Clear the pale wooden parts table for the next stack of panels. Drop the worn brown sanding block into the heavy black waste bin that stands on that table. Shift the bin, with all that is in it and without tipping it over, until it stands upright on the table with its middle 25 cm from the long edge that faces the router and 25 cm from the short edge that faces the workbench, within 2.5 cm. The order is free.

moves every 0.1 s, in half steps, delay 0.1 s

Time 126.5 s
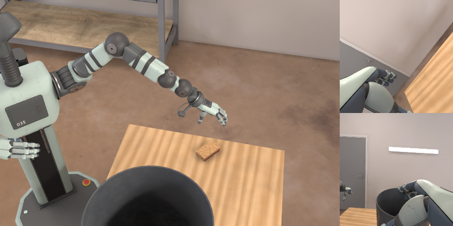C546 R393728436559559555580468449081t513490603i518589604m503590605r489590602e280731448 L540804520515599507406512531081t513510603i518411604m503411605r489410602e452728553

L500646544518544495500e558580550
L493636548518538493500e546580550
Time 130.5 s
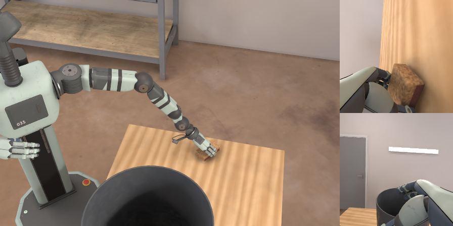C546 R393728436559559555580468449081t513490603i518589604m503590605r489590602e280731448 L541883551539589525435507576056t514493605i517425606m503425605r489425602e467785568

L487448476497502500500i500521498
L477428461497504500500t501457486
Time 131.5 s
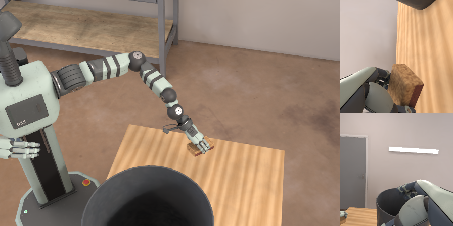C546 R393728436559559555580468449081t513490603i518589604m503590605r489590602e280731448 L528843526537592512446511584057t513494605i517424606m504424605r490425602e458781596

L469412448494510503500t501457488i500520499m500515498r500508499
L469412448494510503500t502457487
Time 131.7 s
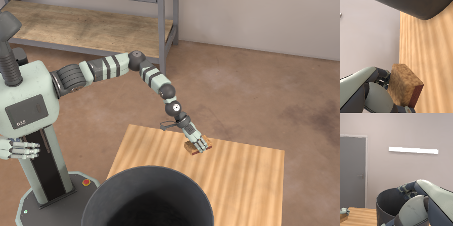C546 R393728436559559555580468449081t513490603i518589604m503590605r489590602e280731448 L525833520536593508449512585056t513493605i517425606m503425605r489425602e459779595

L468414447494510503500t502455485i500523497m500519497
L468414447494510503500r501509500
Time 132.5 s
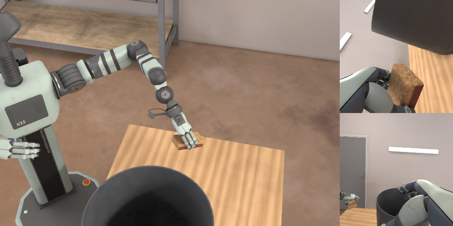C546 R393728436559559555580468449081t513490603i518589604m503590605r489590602e280731448 L512796495533594493464519591057t513494605i518425606m503425605r490425602e462755584

L468416444493510502500t499479497i500507500m500510499
L468420444493510502500t501468494i499513500m500513499r500506500
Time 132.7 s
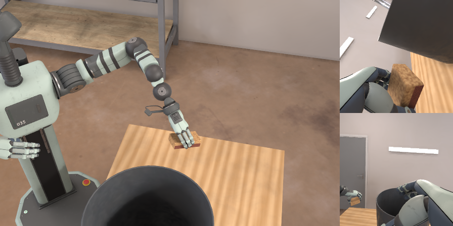C546 R393728436559559555580468449081t513490603i518589604m503590605r489590602e280731448 L508785487532594489468522592057t513494605i518425605m503425605r489425602e461749580

L466420440493510502500t503455486i499522498m500517497r501508500
L466422437493510502500t503454486i499523498m501518497
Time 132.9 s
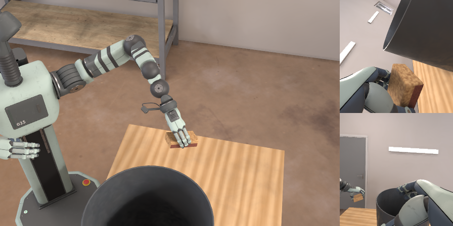C546 R393728436559559555580468449081t513490603i518589604m503590605r489590602e280731448 L505778481531594486470523593056t513493605i517425605m503425605r489425602e460743575

L466424437493510502500t503454485m501519497r501508500
L466428434492512500500t502457487i500522498m501518497
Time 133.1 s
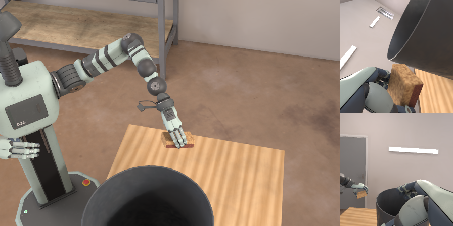C546 R393728436559559555580468449081t513490603i518589604m503590605r489590602e280731448 L502770474529594483474526593056t513493605i517425605m503425605r490425602e458737569

L465434430493512499500t501462490i500518499m500516498r500507500
L463438426493510499500t500468493i500514499m500513498r500506500
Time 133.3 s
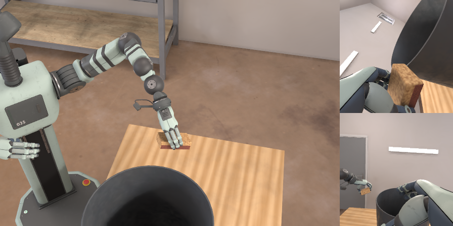C546 R393728436559559555580468449081t513490603i518589604m503590605r489590602e280731448 L498762466529593479479528594056t513493605i518425605m503425605r489425602e456733563

L461448419492510500500t499475496i500510500m501511499r500504500
L463464415492510500500t499480497i500507500m501509499
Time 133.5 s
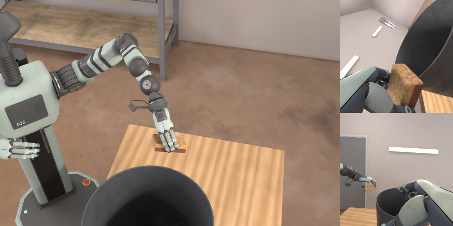C546 R392728436559559555580468449081t513490603i518589604m503590605r489590602e280731448 L494757456528593475482531593056t513494605i517425605m503425605r489425602e454730556

L463480412493510499500t499482498i500506500m501508499
L463500409493510499500m500509499
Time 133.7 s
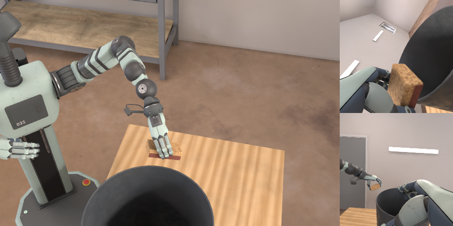C546 R392728436559559555580468449081t513490603i518589604m503590605r489590602e280731448 L490754446527592472486533593057t513494604i518425605m503425605r489425602e452728548

L464518410490510499500t499476497i500509500m500511499
L468536414490510499500t500467493i500514499m500514498r501506500
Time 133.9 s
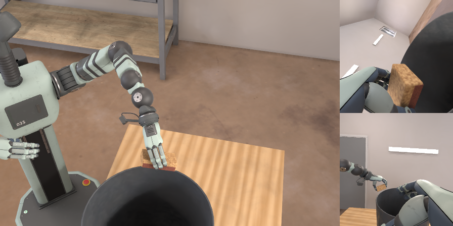C546 R392728435559559555580468449081t513490603i518589604m503590605r489590602e280731448 L486756435526591468490536593057t513494604i518425605m503425605r489425602e451730541

L473548421493510499500t502458489i500520499m501516498r501507500
L477556428493510499500t502458488
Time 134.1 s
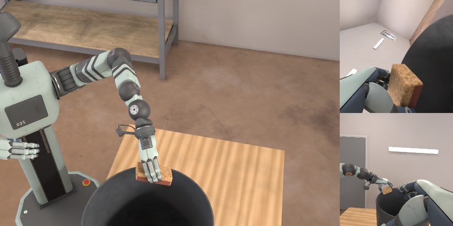C546 R392728435559559555580468449081t513490603i518589604m503590605r489590602e280731448 L483762426525590464494538592056t513494604i518425605m503425605r490425602e450733534

L483554442493508499500t502459489
L491540463494506497500t502461490i499517499
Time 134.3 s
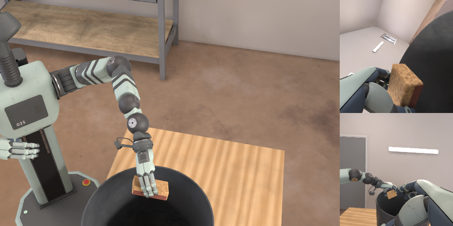C546 R392728435559559555580468449081t513490603i518589604m503590605r489590602e280731448 L481769417524589461497541591056t513494605i518425606m504425605r490425602e450737528

L495524485t501466492i499515499m500514498r500506499
L499510499t500470495i499512500m500513499r500505500
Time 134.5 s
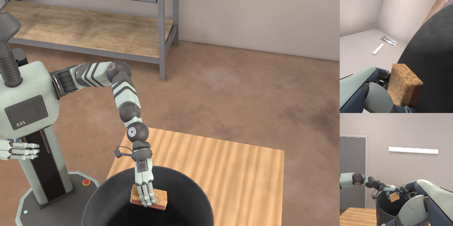C546 R392728435559559555580468449081t513490603i518589604m503590605r489590602e280731448 L481771416525588460498542591056t513494604i518425605m504425605r490425602e450739527

L499500504499500501500t500474496i500510500m500512499
Lt500476497i500509500m500511499
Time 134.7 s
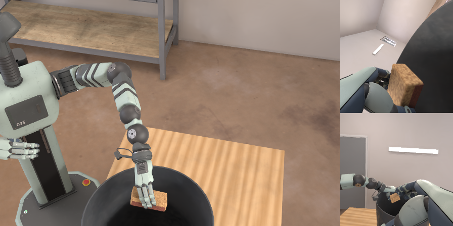C546 R392728436559559555580468449081t513490603i518589604m503590605r489590602e280731448 L481771416524588460498542591056t513494605i517425605m503425606r489425602e451739527

L500498503t500477497i500508500r500504500
Lt500487499i500504500m500506499r500502500
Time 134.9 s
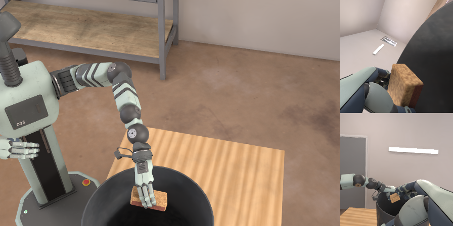C546 R392728436559559555580468449081t513490603i518589604m503590605r489590602e280731448 L481771416524588460498542591057t513494604i517425605m503425606r489425602e451739526

L499496501t500498500i500501500m500501500r501500500
L497494503t499500500i500499500m500499500r500499500
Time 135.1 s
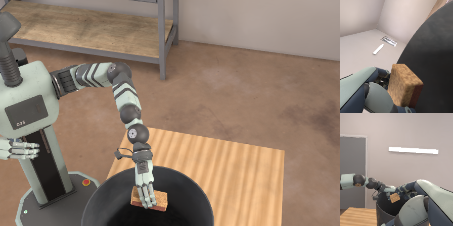C546 R392728435559559555580468449081t513490603i518589604m503590605r489590602e280731448 L481771416524588460498542591058t513495604i517424605m503425605r489425602e451739526

L499492504t499500500r500499500
L499494504i500499500m500499500r500499500
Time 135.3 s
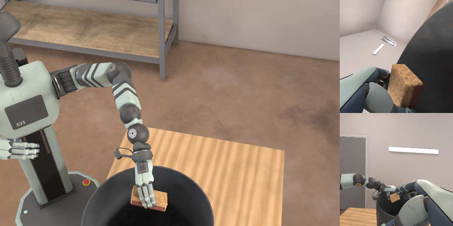C546 R392728435559559555580468449081t513490603i518589604m503590605r489590602e280731448 L481771416524588460498542591060t513497604i518424605m503424606r489424602e450739526

L497494503t501500500i500499500m500499500r500498500
L497494503t500504500i500496500m500495500r500495500
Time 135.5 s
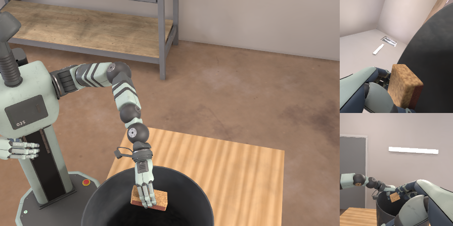C546 R392728436559559555580468449081t513490603i518589604m503590605r489590602e280731448 L481770416524588460498542591061t513497604i518423605m503423606r490424602e450739526

L499492504t500506500i500494500m500495500r500495500
L499488504501500499500t500503500i500497500m500498500r500499500
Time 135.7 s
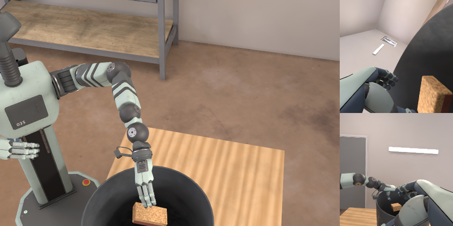C546 R392728435559559555580468449081t513490603i518589604m503590605r489590602e280731448 L481769416524588460498542591068t513500604i518419605m503420606r489420602e450738526

L497478509503500497500t500499500i500501500m501501500
L493468524507498496500t500495500i500503500m501503500r500502500
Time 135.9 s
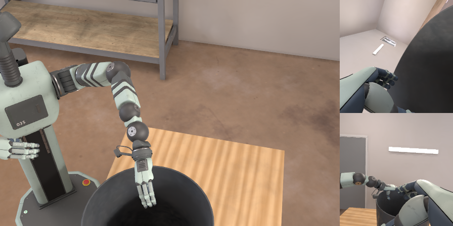C546 R392728435559559555580468449081t513490603i518589604m503590605r489590602e280731448 L481767417525588461498541591069t513501604i518419605m503420606r489420602e449737526

L488456547511496491500t500493500i500506500m500506500r500505500e491470524
L484456568514496488500t500491500i500508500m500508500r500508500
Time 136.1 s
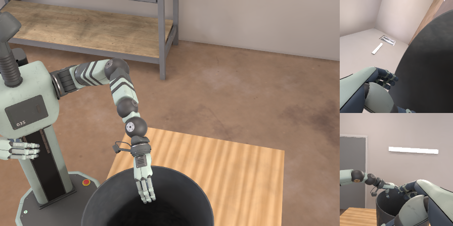C546 R392728435559559555580468449081t513490603i518589604m503590605r489590602e280731448 L480763421528589465498537593062t513497604i518422605m504423606r489422602e448733530

L483474587515496490500t500489500i500510500m500510500r500510500
L484494592515496490500t500495500i500510500m500511500r500511500
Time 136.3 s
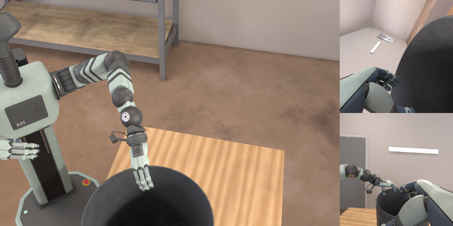C546 R392728436559559555580468449081t513490603i518589604m503590605r489590602e280731448 L478760430532590470498532595050t513491604i518428606m503428606r490428602e448729537

L488508591517496488500t500496500i500504500m500505500r500505500
L492514575515496490500t500497500i500504500m500504500r500504500
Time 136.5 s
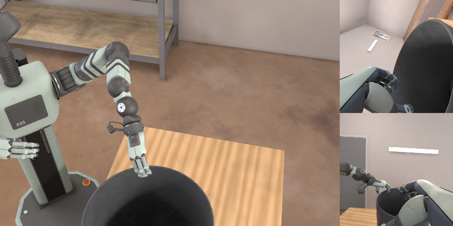C546 R392728436559559555580468449081t513490603i518589604m503590605r489590602e280731448 L477761441537590476498526596042t513489604i517433606m503434606r490434602e449726545

L493510551511498494500t500497500i500503500
L496506530506498497500t500494499i500505499m500504499
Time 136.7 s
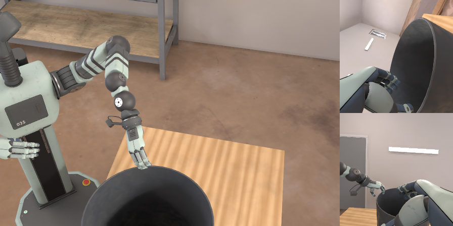C546 R392728436559559555580468449081t513490603i518589604m503590605r489590602e280731448 L476762447539590480498522597039t513487604i517435606m503435606r490435602e449725549

Lt499500500i500501500m500501500
Lt500500501
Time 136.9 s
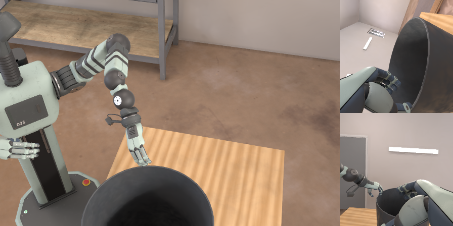C546 R392728436559559555580468449081t513490603i518589604m503590605r489590602e280731448 L476762448540590481497522598034t513484604i517437605m503437605r490436602e449725550

L497498503t500501500i500499500m500499500
hold
hold
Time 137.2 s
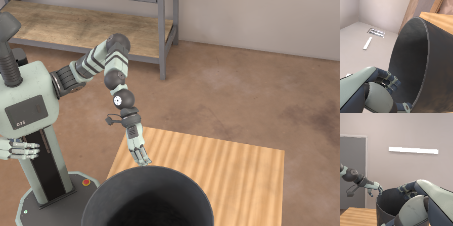C546 R392728436559559555580468449081t513490603i518589604m503590605r489590602e280731448 L476762448540590481497522598036t513485604i517436605m503436605r490436602e449725550

hold
hold
L499500501
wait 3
L500506503r500501500
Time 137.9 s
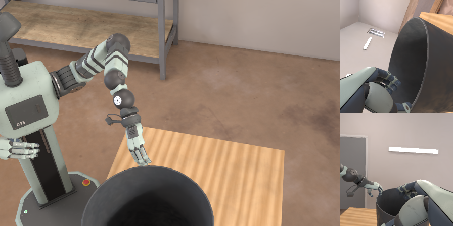C546 R392728436559559555580468449081t513490603i518589604m503590605r489590602e280731448 L476763448540590481497522598036t513485604i517436605m503436605r490436602e449725550

L503516503t500493500i500503500m500502500r500504500
L507530501t500499500i500501500r500502500
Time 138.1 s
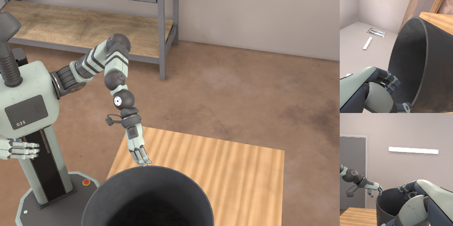C546 R392728436559559555580468449081t513490603i518589604m503590605r489590602e280731448 L476764448540590481497521598034t513484604i517437605m503437605r490437602e449725550

L511540500t500497500i500504500m500505500r500504500
L514542500t500497500i500504500m500505500r500505500
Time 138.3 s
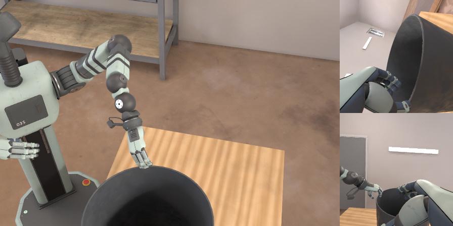C546 R392728436559559555580468449081t513490603i518589604m503590605r489590602e280731448 L478769448540590481497522598031t513482604i517438605m503439605r490439602e451727550

L511540500i500504500m500505500r500506500
L508538500t500497500i500504500m500505500r500505500e517522494
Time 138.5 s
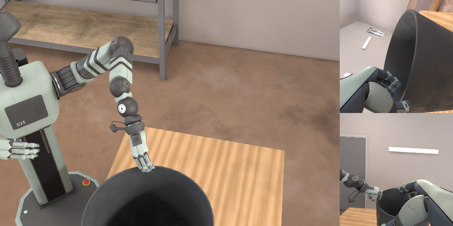C546 R392728435559559555580468449081t513490603i518589604m503590605r489590602e280731448 L479774448540590481497521598025t513480604i517441605m503442605r490443602e452729550

L507534501t500497500i500504500m500505500r500505500e515522493
L506524500t500497500i500504500m500505500r500506500
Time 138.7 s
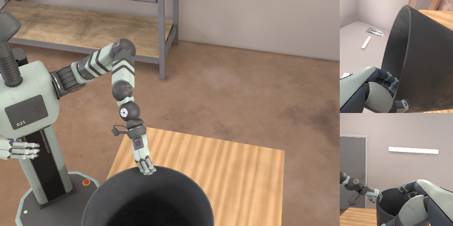C546 R392728436559559555580468449081t513490603i518589604m503590605r489590602e280731448 L480778447540590481497522598021t513478604i517444605m504445605r490446603e454731550

L503514500t500497500i500504500m500505500r500506500
L501506501t500497500i500504500m500505500r500506500
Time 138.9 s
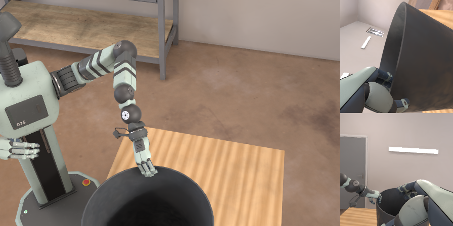C546 R392728436559559555580468449081t513490603i518589604m503590605r489590602e280731448 L481780447540590481497522598017t513477604i517446605m504448605r489449603e455732549

Lt500496500i500504500m500505500r500501499
L499500504t500496500i500504500m500506500r500500499
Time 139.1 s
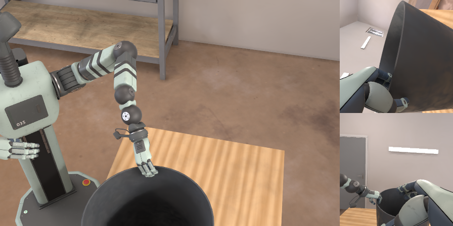C546 R392728435559559555580468449081t513490603i518589604m503590605r489590602e280731448 L481780447540590481497522598012t513475604i517449605m503451606r489450603e455732549

Lt500496500i500505500m500500499
L499500504t500496500i500505500m500500499
